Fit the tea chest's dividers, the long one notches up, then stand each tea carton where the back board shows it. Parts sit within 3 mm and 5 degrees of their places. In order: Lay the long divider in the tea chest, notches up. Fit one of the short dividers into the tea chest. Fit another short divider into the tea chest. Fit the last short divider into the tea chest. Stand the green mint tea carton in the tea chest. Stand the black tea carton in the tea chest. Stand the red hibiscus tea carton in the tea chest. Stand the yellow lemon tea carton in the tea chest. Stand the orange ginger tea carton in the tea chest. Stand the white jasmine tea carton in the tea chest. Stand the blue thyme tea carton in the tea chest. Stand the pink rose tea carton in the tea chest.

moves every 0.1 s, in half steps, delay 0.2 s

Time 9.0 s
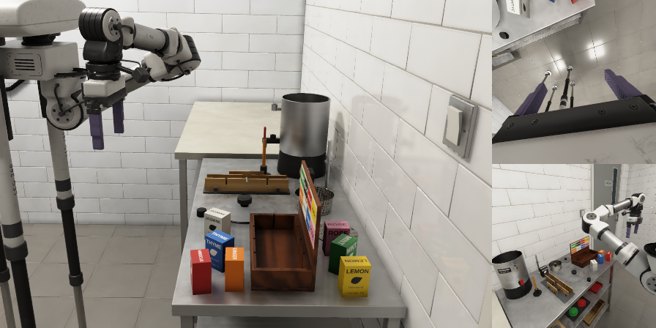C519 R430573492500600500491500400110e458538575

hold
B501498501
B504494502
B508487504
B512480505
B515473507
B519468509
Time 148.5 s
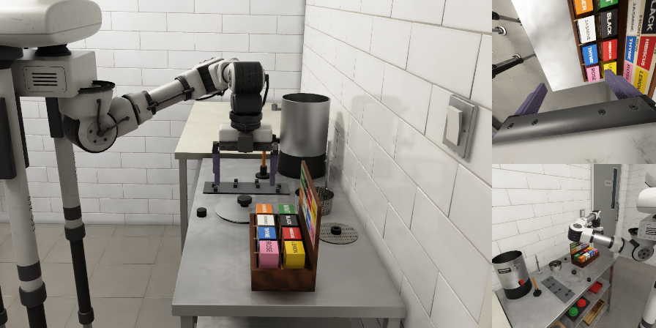C519 R502598495500600500600500501110e479553582

R498502500
hold
hold
hold
hold
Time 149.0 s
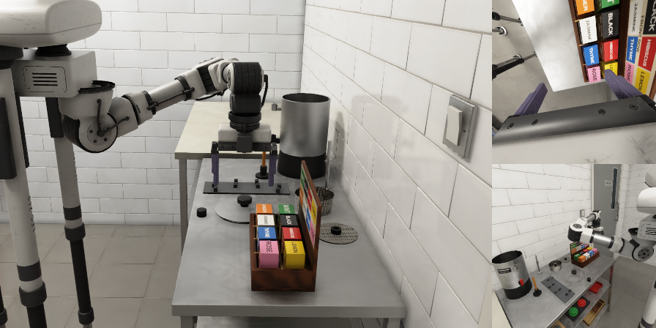C519 R502598495500600500600500501110e479553582

hold
hold
hold
hold
hold
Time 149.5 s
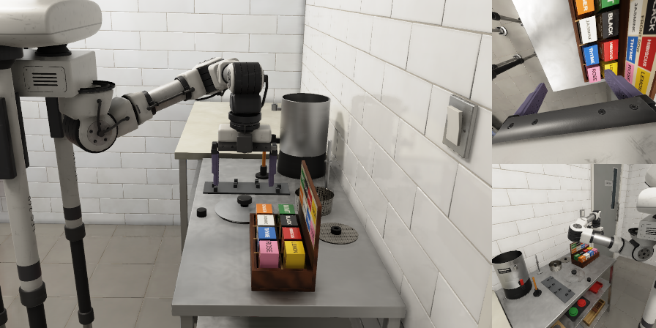C519 R502598495500600500600500501110e479553582

done
